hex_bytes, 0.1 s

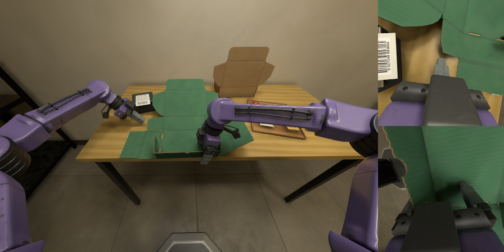R 57 437 315, -21 98 -3, -6 1 100, 93. L -245 422 494, 58 81 8, 7 5 -100, 0. Base. Head -1 43. Camera 455, 0 68 73, 100 0 0

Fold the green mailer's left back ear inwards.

80080080080080080000E8688838278217E4800FFF800800800800800
